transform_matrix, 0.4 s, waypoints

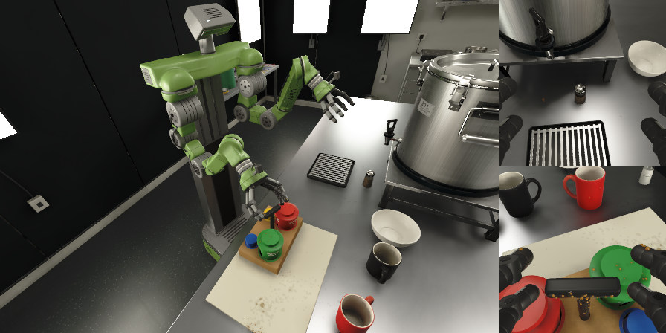R 575 -229 188, 82 -9 -57, -11 -99 0, 82, tips 18 -49 146, 18 49 147, -18 49 147, -18 -49 146. L 543 260 339, 78 11 -61, 14 -99 1, 110, tips 18 63 147, 18 -63 147, -18 -63 147, -18 63 147. Base. Camera 913 -609 751, -60 53 -60, 70 71 -8
right matrix: 0.565 -0.110 0.817 0.575 -0.059 -0.994 -0.093 -0.229 0.823 0.004 -0.569 0.188; gripper: 0.082; thumb: 0.018 -0.049 0.146; index: 0.018 0.049 0.147; middle: -0.018 0.049 0.147; ring: -0.018 -0.049 0.146
left matrix: 0.606 0.144 0.782 0.543 0.093 -0.990 0.111 0.260 0.790 0.005 -0.613 0.339; gripper: 0.110; thumb: 0.018 0.063 0.147; index: 0.018 -0.063 0.147; middle: -0.018 -0.063 0.147; ring: -0.018 0.063 0.147
base: 0.000 0.000 0.000

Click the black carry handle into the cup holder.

right matrix: 0.566 -0.110 0.817 0.575 -0.060 -0.994 -0.093 -0.229 0.822 0.004 -0.569 0.208; gripper: 0.079; thumb: 0.018 -0.048 0.146; index: 0.018 0.048 0.147; middle: -0.018 0.049 0.146
left matrix: 0.606 0.144 0.782 0.543 0.092 -0.990 0.111 0.260 0.790 0.005 -0.613 0.339; index: 0.018 -0.063 0.146; middle: -0.018 -0.063 0.146
